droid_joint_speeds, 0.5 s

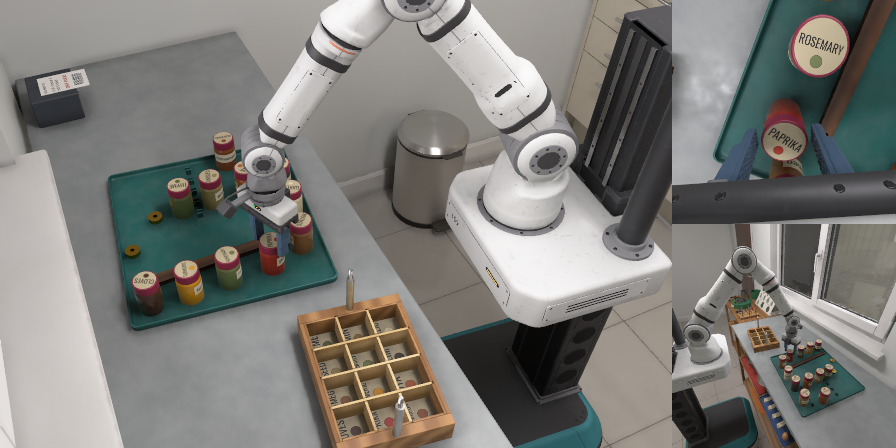R joints 12 34 114 0 32 -42, 530 -100 83, 0 0 -100, 50 -87 0, 55. Torso joints 537. Base. Camera 714 812 1071, -23 -66 -71, -95 32 0

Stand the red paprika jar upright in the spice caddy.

[0.00, -0.03, 0.00, 0.00, 0.03, 0.00, 0.68, 0.000, 0.000, 0.000, 0.000]
